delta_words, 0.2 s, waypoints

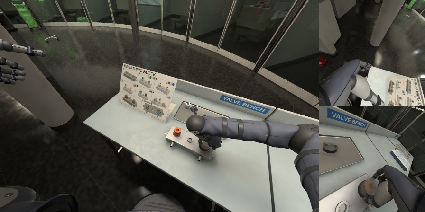R 244 569 271, 0 100 1, 100 0 0, 29, tips 15 16 124, 15 76 125, 6 45 63, -10 43 56, -22 42 51. L -364 152 311, 35 65 67, 90 -43 -6, 96, tips 15 12 123, 21 -106 124, 4 -106 125, -13 -107 122, -28 -104 102. Base. Camera 661, 0 73 68, 100 0 0

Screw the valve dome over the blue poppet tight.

R left 1 up 1 tipaway 0 close 15t501507499i501493499m500499501r500500500l500500500 L left 1 away 1 B500500500
